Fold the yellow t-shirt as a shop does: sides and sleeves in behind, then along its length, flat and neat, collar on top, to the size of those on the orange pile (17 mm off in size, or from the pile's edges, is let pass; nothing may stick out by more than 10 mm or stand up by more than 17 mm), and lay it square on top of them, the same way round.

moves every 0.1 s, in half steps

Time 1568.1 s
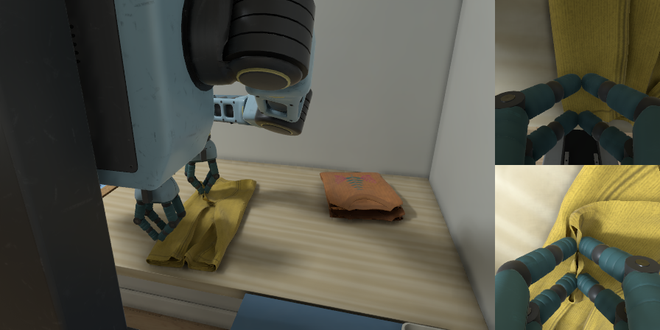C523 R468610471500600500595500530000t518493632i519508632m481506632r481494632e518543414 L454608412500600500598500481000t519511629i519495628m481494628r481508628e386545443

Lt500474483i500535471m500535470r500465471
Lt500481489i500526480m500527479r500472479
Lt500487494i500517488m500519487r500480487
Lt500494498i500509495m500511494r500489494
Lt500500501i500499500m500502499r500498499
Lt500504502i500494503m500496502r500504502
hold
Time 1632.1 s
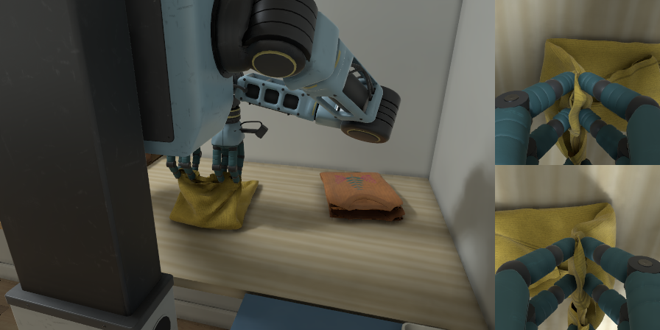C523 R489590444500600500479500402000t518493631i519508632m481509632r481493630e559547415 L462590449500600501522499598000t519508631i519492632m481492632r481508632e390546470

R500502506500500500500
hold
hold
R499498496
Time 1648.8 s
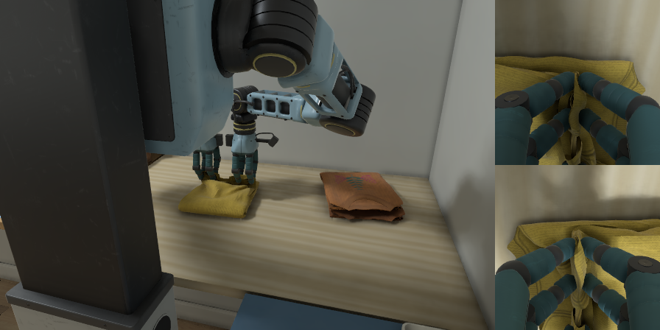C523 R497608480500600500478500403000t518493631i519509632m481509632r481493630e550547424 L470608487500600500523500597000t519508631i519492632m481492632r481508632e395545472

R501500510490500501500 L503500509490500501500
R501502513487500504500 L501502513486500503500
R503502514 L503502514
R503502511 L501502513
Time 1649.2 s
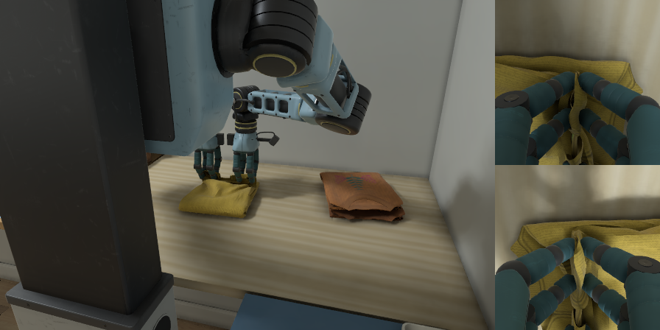C523 R498608482499600496478496403000t518493631i519509632m481509632r481493630e548546426 L470609489499600496523504597000t519508631i519492632m481492632r481508632e397544472

R501502510501500499500 L503502511503500500500
R503504509506500497500 L503502511506500500500
R503504509507500499500 L503502509507500499500
R501502507507500499500 L501502507507500499500
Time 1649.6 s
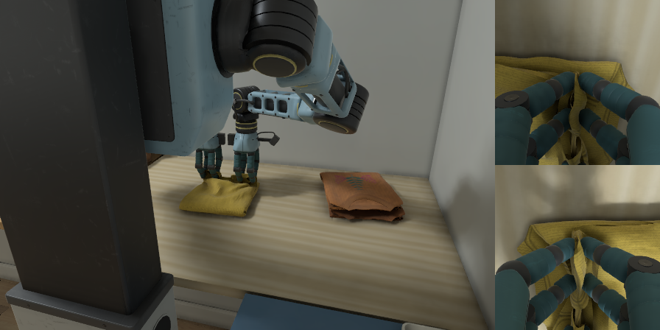C523 R498609484499600498478498403000t518493631i519509632m481509632r481493630e548546427 L471609491499600498523503597000t519508631i519492632m481492632r481508632e398544472

R501502504 L500502503506500497500
R500500500504500499500
hold
hold
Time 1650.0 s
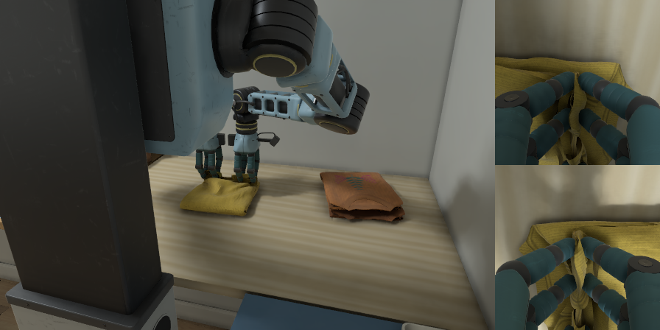C523 R499609485500600500478500403000t518493631i519509632m481509632r481493630e548546427 L471610492500600500523500597000t519508631i519492632m481492632r481508632e398544472

hold
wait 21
R500500500 L500500500
R500502503t501531479i500458465m500458465 L500502500i500543464m500542465r500459465
R500504503t501522486i500467476m500467476r500529479 L500504503t500478487i500533476m500533476r500468477
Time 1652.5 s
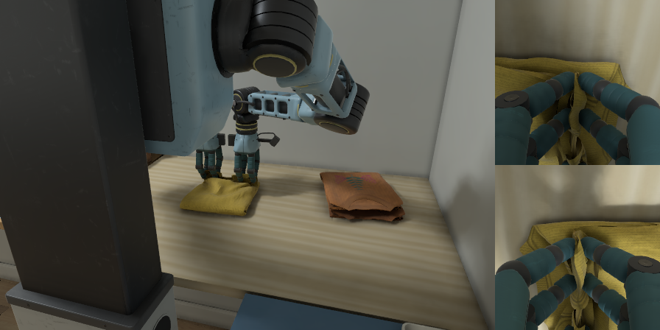C523 R499610485500600500478500403000t518493631i519509632m481509632r481493630e548546427 L471610492500600500522500597000t519508631i519492632m481492632r481508632e398544472

R500506503t500503496i500490493m500490493r500507495 L500506503t500497496i500509493m500510493r500491493
R501504504t500489500i500509499m500509499r500490501 L501504504t500511500i500490499m500491499r500510499
R501504504t500486500i500512500m500512500r500487501 L501504504t500513500i500487499m500488499r500513499
R503502506t501486501i500515501m500512500r500486501 L501502507503500500500t500513501i500485501m500486500r500514501
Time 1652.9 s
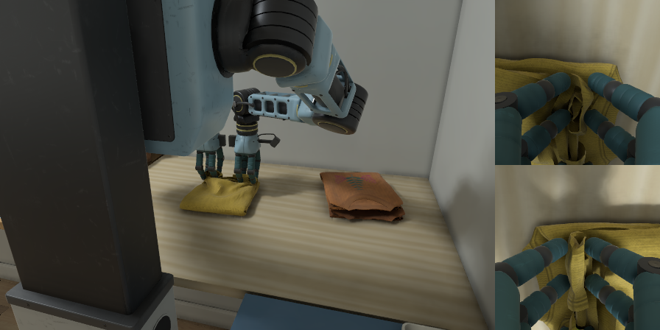C523 R499611486500600500478500403018t518482631i519516631m481517631r481484631e547546427 L472611493500600500523500597018t519518631i519484630m481484631r481516630e398544472

R501502507503500500500t500494501i500508501m500507501r500492501 L501502507t500505501i500492501m500493501r500507501
R501500507t500499500i500502500m500502500r500498500 L501500507i500498500m500498500
R501500507t500502500m500499500 L501502507503500500500t500499500i500502500m500501500r500499500
R501502507504500499500m500499500 L500502508504500499500t500495498i500508498m500508498r500492498
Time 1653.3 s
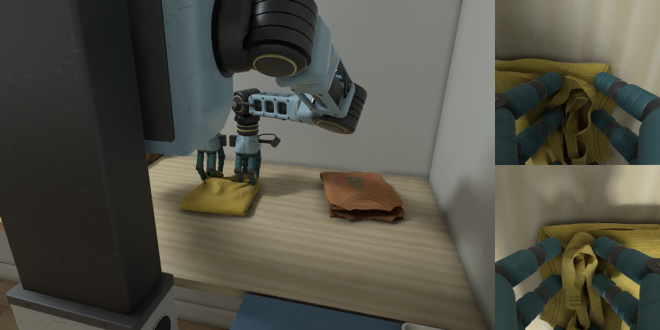C523 R499611488500600501478501403026t518479631i519521631m481521631r481479631e547546427 L472611494500600501523499597026t519521632i519479631m481480631r481521631e399544472

R501502510t500501500r500501500 L501502510t500491497i500513496m500513496r500487496
R501502510504500499500 L501502510504500499500t500494498i500509497m500509497r500491497
R501500513 L503502511t500498500i500503499m500503499r500497499
R503502514504500499500 L503502514503500500500i500499501m500499501r500501501
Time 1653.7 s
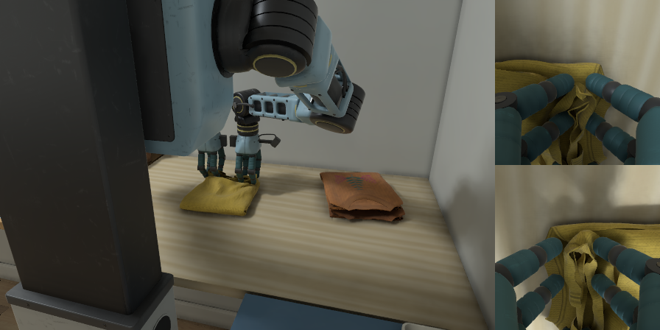C523 R500612490501600503478503403024t518480631i519521631m481520631r481480631e546546428 L472612496501600503523497597009t519514629i519489628m481489628r481511628e400544472

R504502516 L503502517504500499500t500501501i500497502m500498502r500502502
R504502518 L504500518t500501501m500497502r500502502
R504500518503500500500 L504500518r500502501
R504500521 L504502518503500500500
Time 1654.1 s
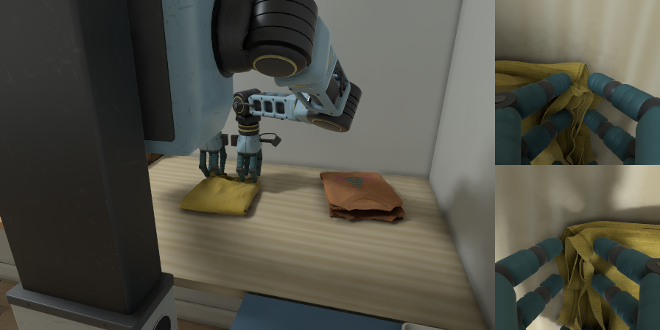C523 R501612494501600505478505403024t518480631i519521631m481520631r481480631e544546429 L473612500501600505523495597013t519516630i519487630m481487630r481513630e401544472

R505502520504500499500 L503502520504500499500
R505502520 L503502520t500504501i500493501m500493501r500507501
R504502518 L503500520r500506501
R503502520503500500500 L504502518
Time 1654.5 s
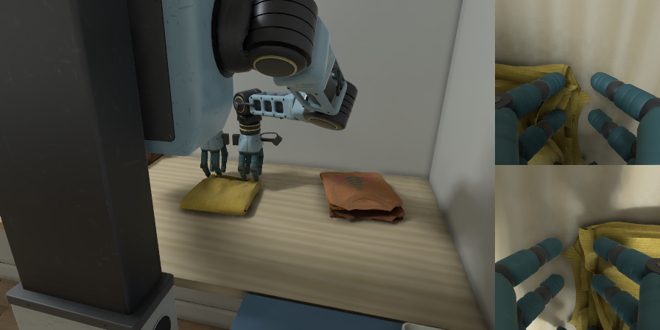C523 R502613497502600506478506403024t518480631i519521631m481520631r481480631e543545431 L474613504502600507522493597021t519519631i519481631m481481631r481518631e403544473

R503502520 L504502518t500502500m500498500
R503500517 L503500517
R503498514 L503498514
R501494510 L503494511
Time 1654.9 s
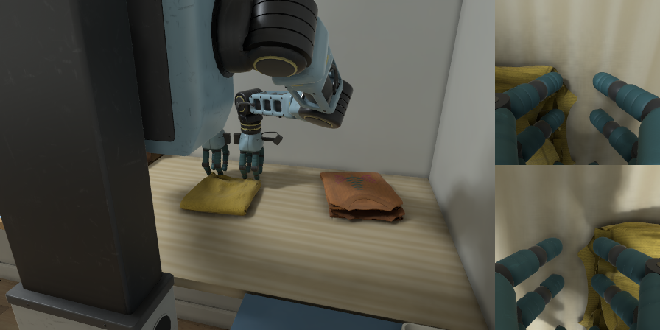C523 R502613501501600507478507403024t518480631i519521631m481520631r481480631e541545432 L475613507502600506523493597024t519520631i519480631m481480631r481519631e405543473

R501488507 L501488507
R501480504499500501500 L501480504499500501500
R500474500496500501500 L500474500
R500470494 L499470496496500501500
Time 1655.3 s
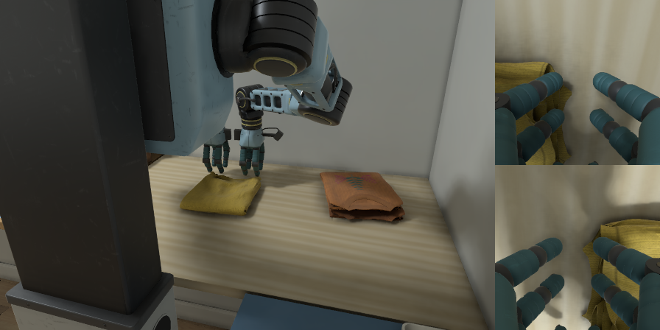C523 R502610502501600506478506403024t518480631i519521631m481520631r481480631e541543433 L475611508501600506522494597024t519520631i519480631m481480631r481519631e405542473

R499468490494500500500 L497468491496500501500
R500476492 L497476491496500501500
hold
R500496497
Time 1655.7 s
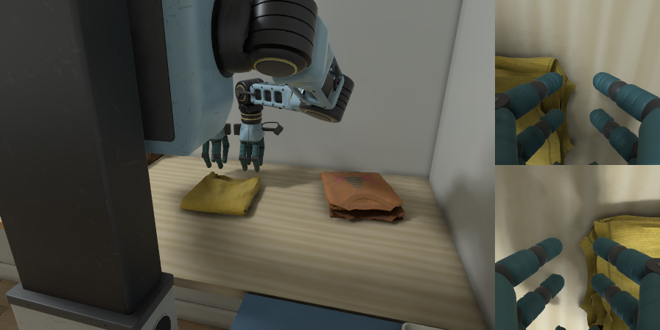C523 R502606501501600503478503403024t518480631i519521631m481520631r481480631e541542433 L475606507501600504523496597024t519520631i519480631m481480631r481519631e405540474

hold
hold
R497496494t500488500i500511500m500511500r500489500 L500496494497500500500t500511500i500488500m500488500r500512500
R497496491499500501500 L502496490
R497494486496500501500t500491500 L502494487496500501500
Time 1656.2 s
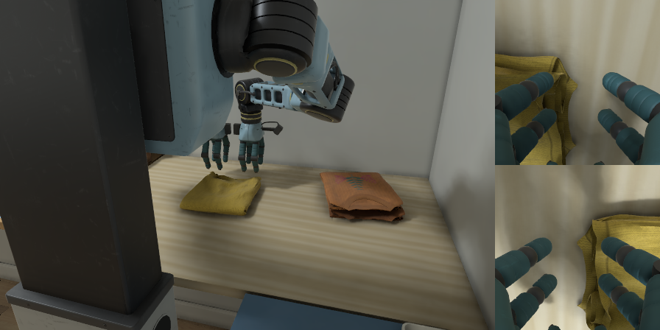C523 R502606500501600503478503403040t518471631i519527631m481527631r481473631e542542433 L475606507501600503523497597040t519528631i519472631m481473631r481527631e405540474

R497494486494500503500 L502494484496500501500i500496500
R496494482493500501500r500498500 L502494482493500501500
R495496480493500501500 L500496477493500501500
R495500477492500500500 L499498476493500501500
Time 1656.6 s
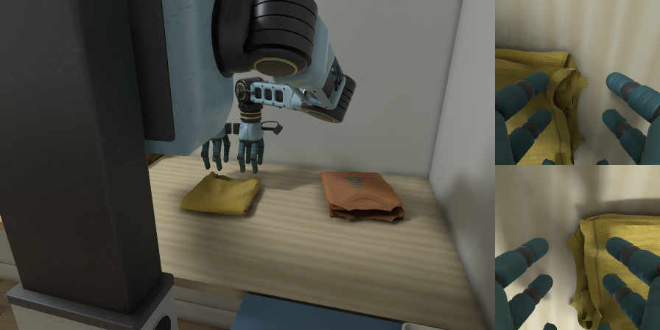C523 R501605497500600499477499403047t518469631i519531631m481531631r481469631e542542433 L475605503500600499523501597046t519531631i519469631m481468631r481531631e405540474

R496502476491500503500 L497502475493498501500
R496508476491498503500 L496508476491498503500
R497512477491500503500 L496514476491500503500
R497516483493500501500 L497516483493500501500
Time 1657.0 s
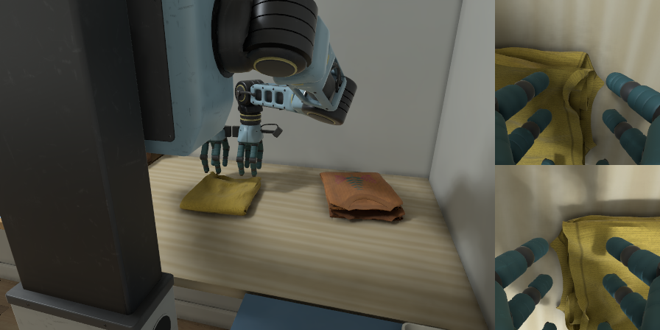C523 R501607493498600494478494403047t518469631i519531631m481531631r481469631e542543432 L475607500498600494522506597046t519531631i519469631m481468631r481531631e405541474

R499518490494500500500 L497518489494500500500
R499518496 L499516496
R499516499497500500500 L499516499497500500500
R499512499 L499512499
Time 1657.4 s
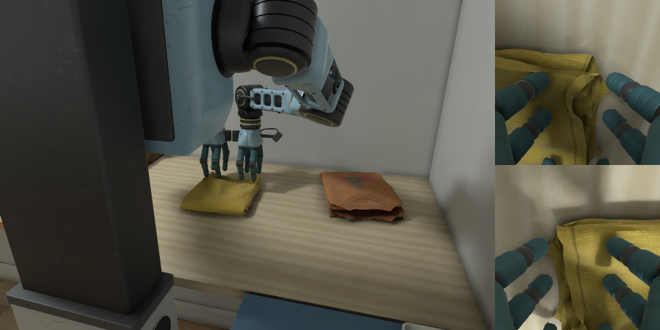C523 R501610493498600491478491403047t518469631i519531631m481531631r481469631e541544432 L474610499498600491522509597046t519531631i519469631m481468631r481531631e406543473

R500510497 L499510499499500501500
R500506497 L499506499
hold
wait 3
R501504501 L501504501
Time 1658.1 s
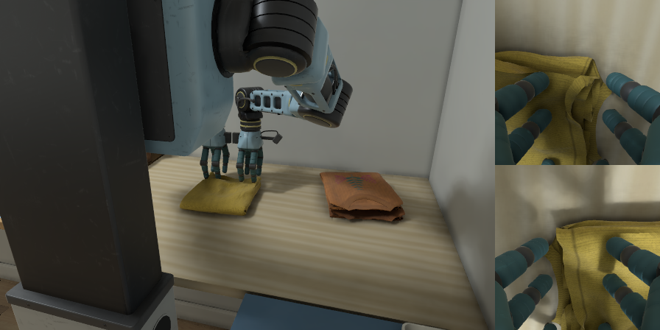C523 R501611493498600491478491403047t518469631i519531631m481531631r481469631e540544432 L474611499498600491522509597046t519531631i519469631m481468631r481531631e407543473

R504510504 L504508504
R504514507 L504512507
R501514507 L503512506
R501512507 L501514507
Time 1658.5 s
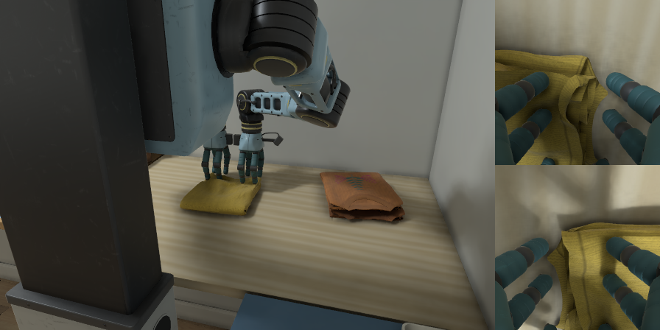C523 R501613494498600491478491403047t518469631i519531631m481531631r481469631e539545433 L475613500498600491522509597047t519531631i519469631m481468631r481531631e409543472

R500510506500500500500 L500512506
R501510504 L500510506
R501508504 L499508504
R500508503 L500508503
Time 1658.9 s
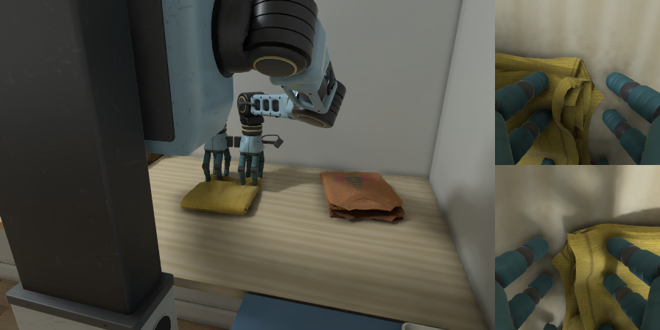C523 R501615495498600491478490403047t518469631i519532631m481532631r481469631e537545434 L475615501498600491522509597047t519531631i519468631m481468631r481531631e410544472

hold
R500504500 L500504500
R500502500 L500502500500500500500m500501500
Li500501500
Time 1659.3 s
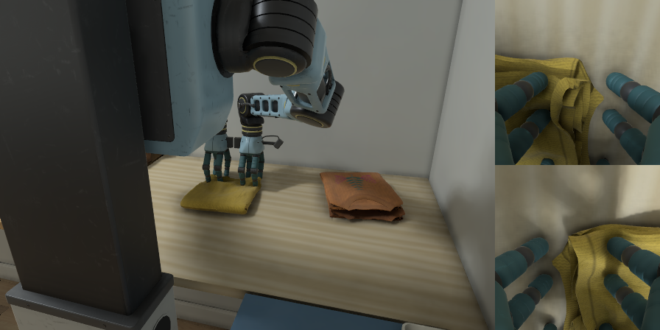C523 R501616496498600491478490403048t518469631i519532631m481532631r481469631e537545434 L475616502498600491522510597047t519531631i519468631m481467631r481531631e411544472

Ri500499500
Lm500502500
hold
Ri500498500m500498500 Li500502500
hold
Lm500503500
hold
hold
Rm500497500 Li500502500
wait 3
Li500502500
Ri500498501
R500502497500500500500i500499500r500501500 Lt500499500m500502500r500499500
Rt500506499i500491499m500490499r500509499 L499502496500500500500t500494499i500509499m500509499r500491499
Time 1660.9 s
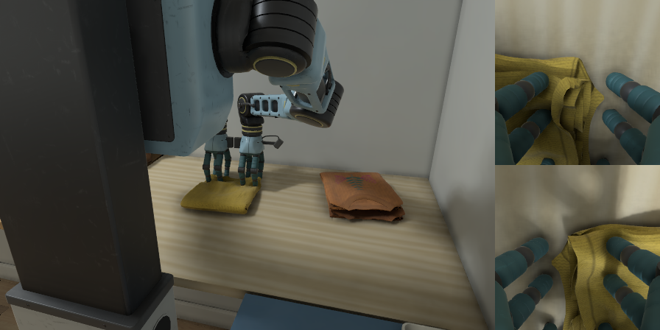C523 R501616496498600491478490403047t518469631i519532631m481532631r481469631e536545434 L475616502498600490522510597047t519531631i519469631m481468631r481531631e411544472

R500502494t500505500i500495500m500495500r500505500 L497502494t500495500i500505500m500505500r500495500
R499502493497500500500t500502500i500496500 L497502491497500500500t500499500i500502500m500502500r500499500
R499502490t500510498i500484496m500484496r500514496 Lt500492498i500513497m500513497r500488497
R499502490496500501500t500504500i500496500m500496500r500503500 L497502491497500500500t500496500i500504500m500504500r500497500
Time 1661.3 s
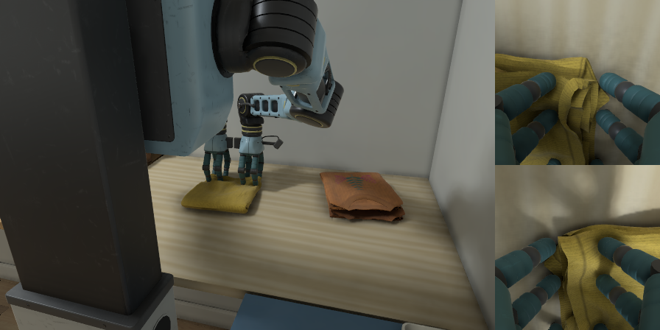C523 R501616495497599489478489403034t518475631i519525631m481525630r481476630e536545434 L475616501498599489522511597035t519526631i519475630m481474630r481525631e411544471

R499500490497500500500t500508498i500488497m500488497r500512497 L497500491497500500500t500493499i500510498m500510498r500490498
R499500490496500501500t500517494i500474489m500474489r500525489 L497500491496500501500t500483495i500524491m500525491r500475491
R499500490496500501500t500527487i500462477m500462477r500539477 L497502491496500501500t500473487i500538478m500538478r500461477
R499500490494500500500t500525488i500466478m500466478r500534478 L499502490494500503500t500474486i500537476m500537476r500463475
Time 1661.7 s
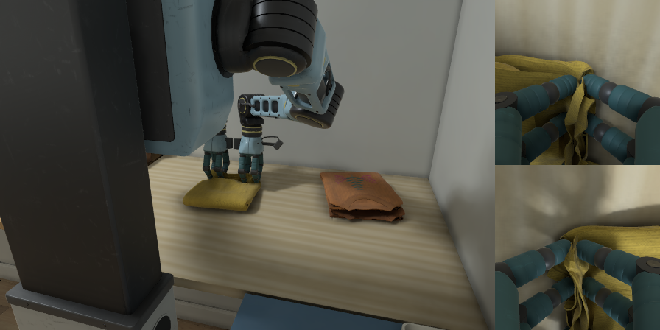C523 R501616493496599486478486403000t519490626i519506625m481509626r481492626e537545434 L475616500497599486522514597001t519510626i519493625m481490626r481508626e411544471

R499500493493500501500i500474483m500470481r500530481 L499500490493500501500t500481491i500527484m500530482r500471481
R497498491493500501500i500473481m500469479r500530479 L499498490493500501500
R497498491493500501500t500520489i500472480m500468478r500531478 L497498491493500501500t500480490i500528482m500531480r500469480
R497498491t500521489i500471480r500532477 L497498491t500478488i500530479m500532477r500467477
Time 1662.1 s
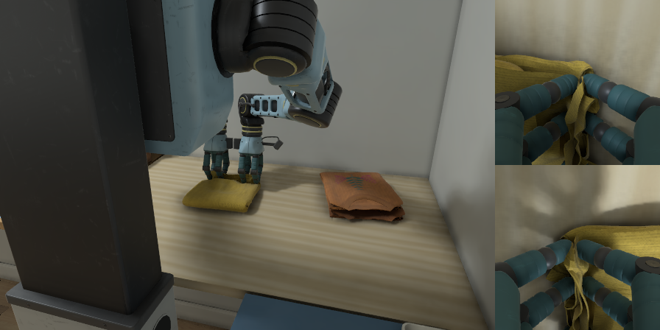C523 R501616492496598483478482404000t519490627i519506625m481509627r481492627e536545434 L475616499496598483522518596000t519510628i519493626m481491628r481508627e412544471

R499498490 L497500491i500530478m500533476r500467476
Rm500467477 L497500491r500467476
R499498493i500470479 L497500491i500531478
Rm500467476r500533476 Lt500478487
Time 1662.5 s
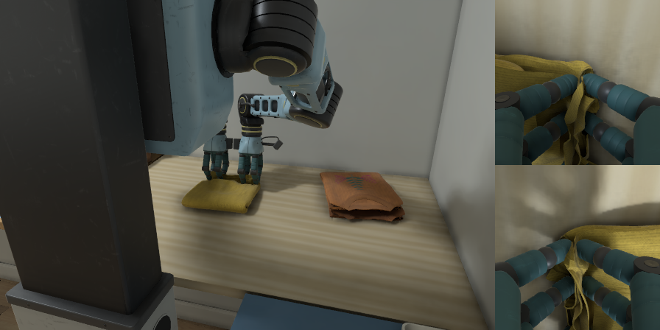C523 R500616491496598482478481404000t519490628i519506626m481509628r481492627e536545434 L474616497496598482522519596000t519510628i519493627m481491628r481508628e411544471

R499500496t500522487i500470478m500467476
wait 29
R500494497 L499496496
R500490497 L499492496
R500486497 L499486496503500500500
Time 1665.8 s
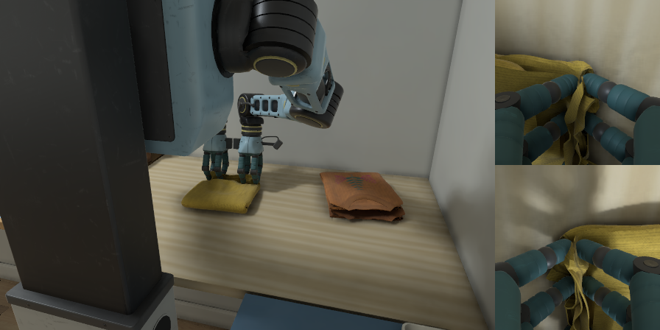C523 R500615491496598482478481404000t519490628i519506626m481509628r481492628e536545434 L474615497496598482522519596000t519510628i519493627m481491628r481508628e411544471

R499484496503500500500 L499484496
R499480496504500499500 L499480496504500499500
R499476493504500499500 L497478494504500499500
R497474491504500499500 L499474493504500499500
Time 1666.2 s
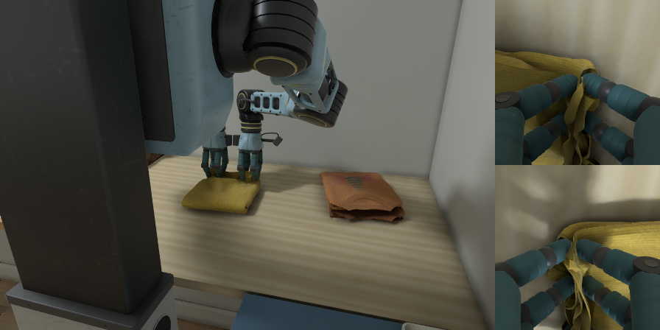C523 R500612491496599484478483404000t519490628i519506626m481509628r481492628e539544433 L474612497496599484522517596000t519510628i519494627m481491628r481508628e409543472

R497472489506500500500 L497472491504500499500
R499472487506500500500 L497470489504500499500
R499472487506500500500 L496470487504500499500
R499472487504500499500 L496472487504500499500
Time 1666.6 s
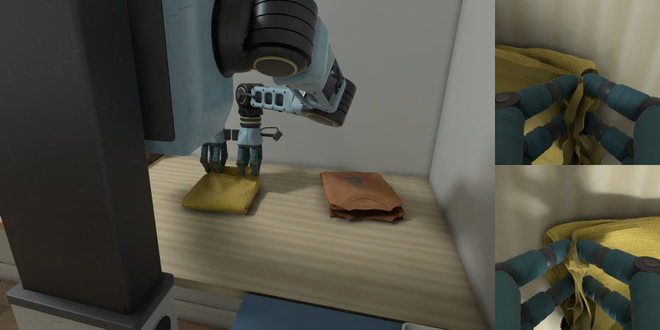C523 R500607489497599487478487403000t519490628i519506626m481509628r481492628e543544432 L474608495497599487522514597000t519510628i519494627m481491628r481508628e405542473

R496474487 L497476489504500499500
R497478489501500499500 L497480489t499477487
R496482490503500500500 L499482490503500500500
R497486491 L497484491r500466475
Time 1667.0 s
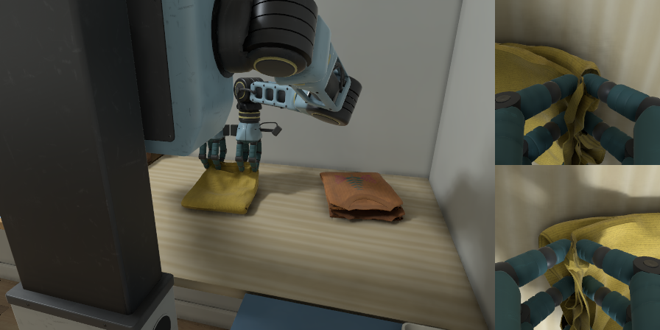C523 R500604488497599489478489403000t519490628i519506626m481509628r481492628e545543431 L474604494498599489522511597000t519510628i519493627m481491628r481508628e403542474

R499488493 L499488493
Lm500534475
L499496496i500531477
hold
hold
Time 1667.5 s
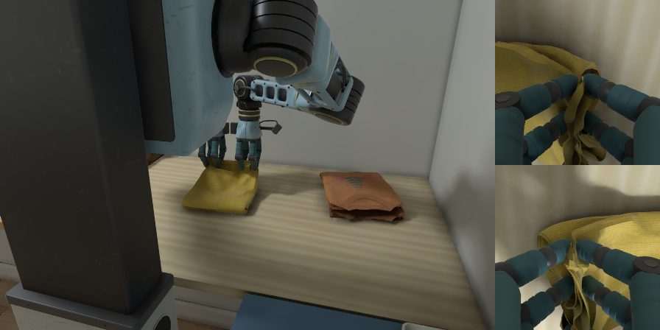C523 R500602487497599489478489403000t519490628i519506626m481509628r481492628e546543431 L473602493498599489522511597000t519510628i519493627m481491628r481508628e402541474

hold
R499502499 L500502500
R500506500 L500506503
R500510503499500499500 L501510504
R501514504497500500500 L500514506499500501500
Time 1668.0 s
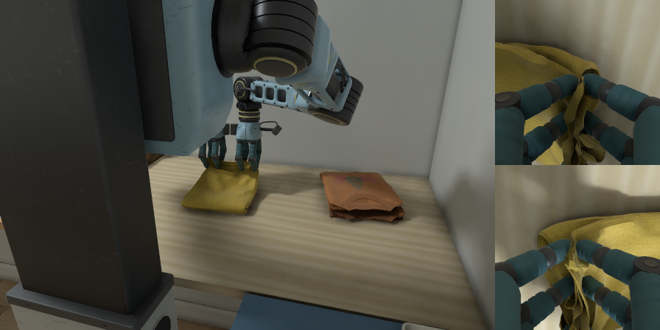C523 R500604488497599489478489403000t519490628i519506626m481509628r481492628e545543431 L474604494498599489522511597000t519510628i519493627m481491628r481508628e403541474

R501518507 L501518507497500500500
R503522509496500501500 L500522508496500501500
R503524509 L501524507
R503526509496500501500 L501526507497500500500
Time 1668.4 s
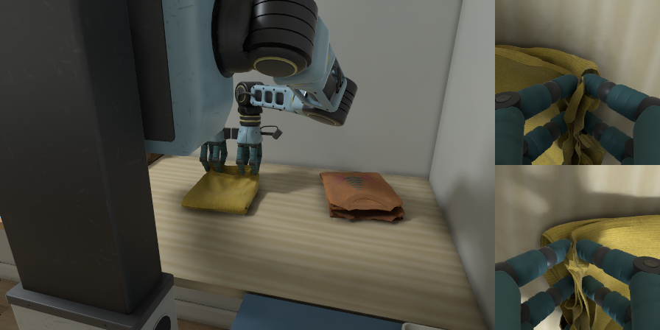C523 R500607489497599486478486403000t519490628i519506626m481509628r481492628e543543432 L474608495497599487522514597000t519510628i519493627m481491628r481508628e405542473

R501526507 L501526507497502500500
R500524506497500500500 L501524507497500500500
R501522504 L500520506
R501518504 L500518503
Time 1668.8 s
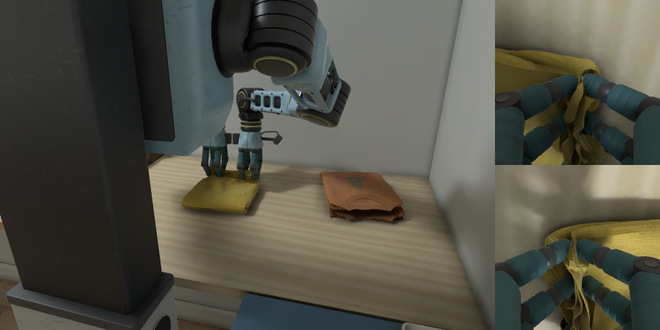C523 R500612491497599484478484404000t519490628i519506626m481509628r481492628e540544433 L474612497497599485522515596000t519510628i519493627m481491628r481508628e408543472

R500514503 L500516503500500500500
R499512501503500500500t500521489i500472481m500469479r500531479 L500512500
R500508500507500499500t500516493i500478487m500474485r500525485 L500506500
R501502499511500497500t500514494i500481489m500477487r500523487
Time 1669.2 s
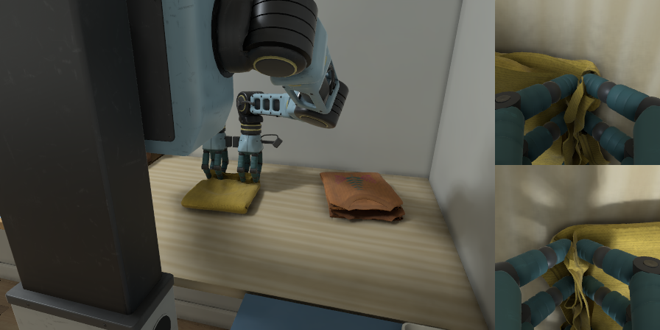C523 R500614491497599487478486403000t519490628i519506627m481509628r481492628e539545433 L474614497497599485522516596000t519510628i519493627m481491628r481508628e409544472

R501498501516500496500t500509496i500487494m500483492r500516492
R500496503517500497500t500498501i500503501m500499500r500500499
R501496504514500497500t500490503i500514504m500510503r500488503
R501496504513500499500t500489503i500516504m500513503r500486503
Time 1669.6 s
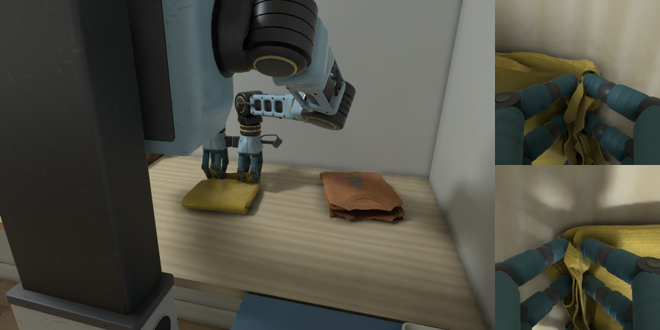C523 R501614492499600496478495403013t518484630i519513629m481513630r481487630e542545431 L474614497497599485522516596000t519510628i519493627m481491628r481508628e409544472

R500496506510500499500t500488502i500517503m500516502r500485503
R500498506509500497500t500494500i500508501m500508501r500492501
R500498506507500499500t500494500i500507500m500507500r500493500
R500498506t500496500i500505500m500505500r500495500
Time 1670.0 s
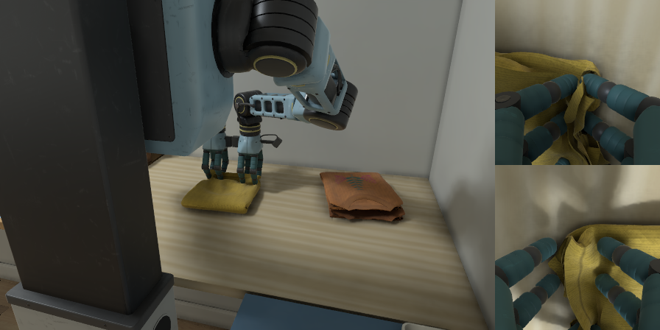C523 R501613494500600500478500402034t518474631i519525631m481525631r481475631e543545431 L474614497497599485522516596000t519510628i519493627m481491628r481508628e409544472

R503498506504500499500t500495500i500506500m500506500r500494500
R503498506t500495500i500505500m500505500r500495500
R501498507t500495500i500506500m500506500r500494500
R501498507500500500500t500495500i500505500m500505500r500495500
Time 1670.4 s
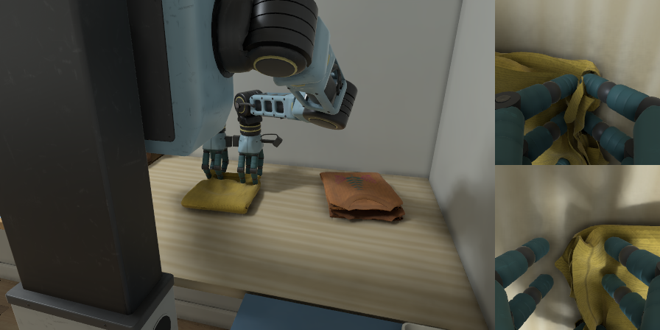C523 R501613495500600502478502402046t518469631i519531631m481531631r481469631e543545431 L474614497497599485522516596000t519510628i519493627m481491628r481508628e409544472

R501498507499500501500i500504500
R501500504496500501500
R500500503
hold
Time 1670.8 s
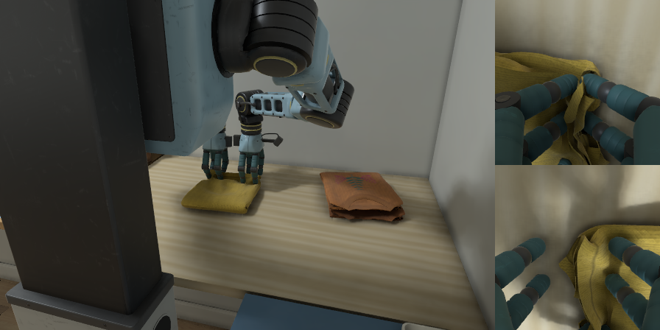C523 R502614496500600500478500402051t518466631i519533631m481533631r481466631e541545432 L474614497497599485522516596000t519510628i519493627m481491628r481508628e409544472

hold
hold
R500500497496500501500t500501500i500498500m500498500r500502500
R500502497490500501500i500499500m500499500r500501500 L500496497
R499504496486500503500 L499492496
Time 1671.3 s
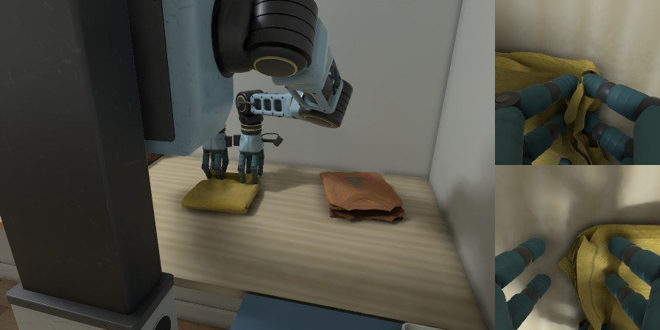C523 R502614496499600497478497402050t518466631i519533631m481533631r481467631e540544433 L474614497497599485522516596000t519510628i519493627m481491628r481508628e409544472

R499506496483500503500 L499490496
R497508494484500504500 L497490497
R500508494487500504500 L497488497
R500506497493500501500 L499488496
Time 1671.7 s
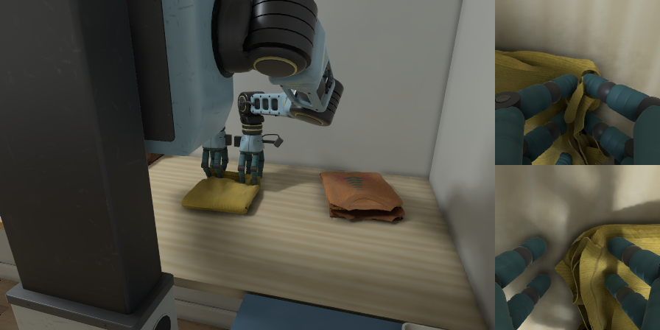C523 R501615496497599489478488403050t518467631i519533631m481533631r481467631e536544435 L474613497497599485522515596000t519510628i519493627m481491628r481508628e408543472

R500504497 L499488496
L499490496
R500502497500500500500
Ri500501500m500501500 L500494497
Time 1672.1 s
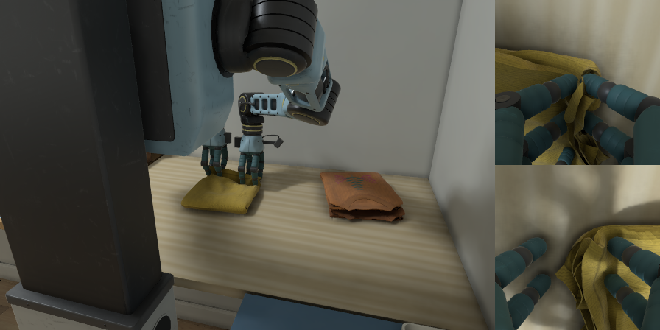C523 R501616496497599486478486403050t518467631i519533631m481533631r481467631e535544435 L474611497497599485522515596000t519510628i519493627m481491628r481508628e408543472

hold
hold
Rr500499500
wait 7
Ri500500501
hold
hold
R500502494t500502500i500498500m500498500r500501500
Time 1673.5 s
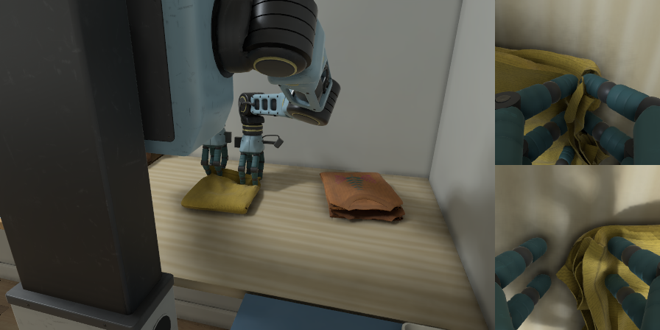C523 R501616496497599487478486403050t518467631i519533632m481533631r481467631e535544435 L474611496497599485522516596000t519510628i519493627m481491628r481508628e408543473

R499502493497500500500t500506499i500491498m500491498r500509498
R499502490t500518496i500474492m500474493r500526493
R497502489t500528490i500459481m500459482r500541482
R499500490497500500500t500530487i500458476m500458477r500542477
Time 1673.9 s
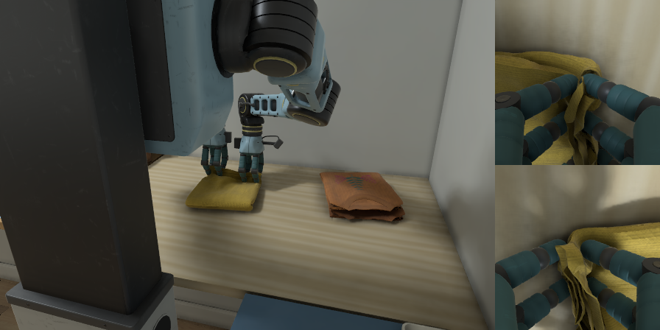C523 R501616494497599485478485404001t519488625i519505623m481509625r481492624e535544435 L474611497497599485522516596000t519510628i519493627m481491628r481508628e408543473

R499500490496500501500t500518493i500476488m500475487r500524488
R499500490t500509499i500489497m500484495r500515495
R499500490496500501500t500504501i500496501m500492499r500506499
R499500490496500501500t500502501i500499501m500495499r500504500
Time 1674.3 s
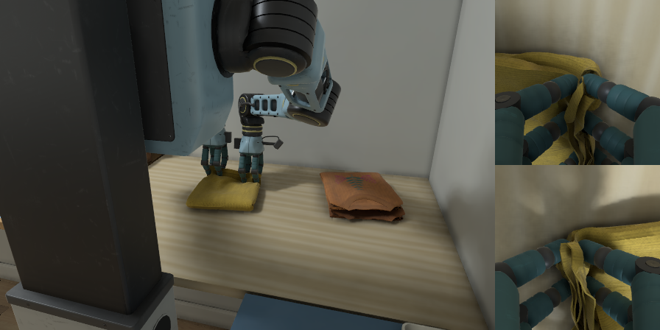C523 R501616493496598483478482404002t518488628i519506626m481509627r481491627e535544435 L474611497497599485522516596000t519510628i519493627m481491628r481508628e408543473

R499500490493500501500t500501501i500501502m500498500r500502501
Rt500500501i500502502m500500501r500500501
Rt500499501i500504502m500501501r500499501
Ri500504502m500501501r500498501
Rt500499501i500504502m500502501r500498501
